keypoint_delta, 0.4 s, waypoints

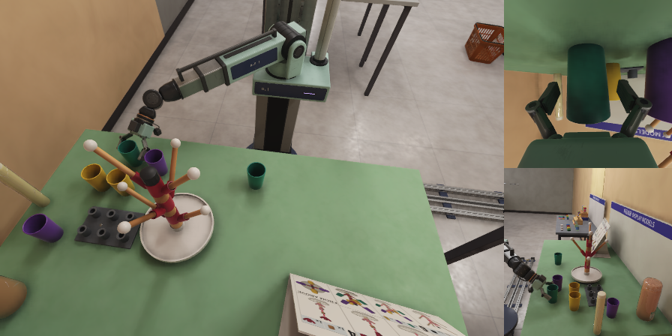R -453 760 590, -39 55 -74, 88 0 -47, 94. Base. Camera 815, 2 82 58, 100 -2 0

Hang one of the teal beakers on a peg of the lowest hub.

R500500500530501483470501515 B500500500
